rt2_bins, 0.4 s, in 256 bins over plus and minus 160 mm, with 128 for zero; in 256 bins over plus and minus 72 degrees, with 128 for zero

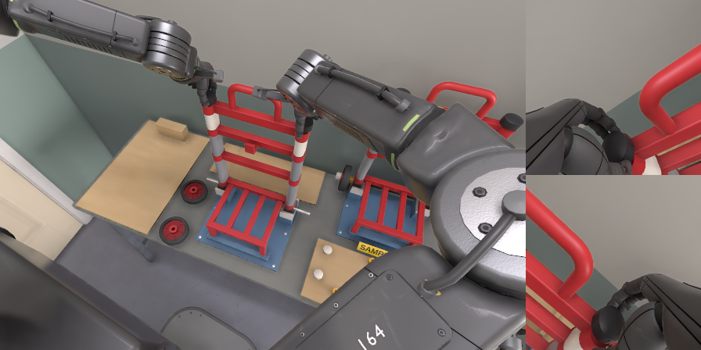R 582 -99 454, -1 -1 -100, 99 11 -2, 44, tips 13 11 104, 20 68 105, 5 68 105, -9 34 55, -18 33 50. L 555 132 454, 0 0 -100, -94 -34 0, 30, tips 14 -24 104, 20 -66 105, 5 -67 104, -8 -33 51, -18 -33 46. Base. Camera 162 -223 890, 50 27 -83, 47 -88 0

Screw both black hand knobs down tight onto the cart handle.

0 128 129 129 128 127 170 115 128 128 128 128 128 128 128 128 128 128 128 128 128 128 128 128 128 128 128 128 128 209 129 126 127 128 129 128 128 130 128 128 128 126 128 127 127 128 128 128
